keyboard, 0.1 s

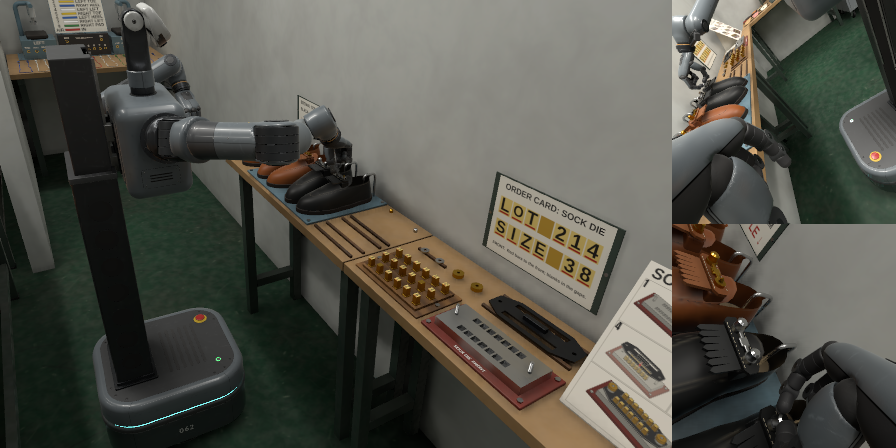R 28 611 1470, 14 99 -2, 41 -4 91, 0, tips 16 33 107, 25 55 109, 6 45 64, -14 43 56. L -529 609 1831, 2 100 1, -64 1 77, 45, tips 17 -4 124, 27 -88 125, 6 -44 75, -13 -40 66. Base. Camera 1485, 2 48 88, 100 -3 0

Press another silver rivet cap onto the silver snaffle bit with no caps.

R> r1 x1 thumb -1 -4 1 index 0 5 3 L> x1
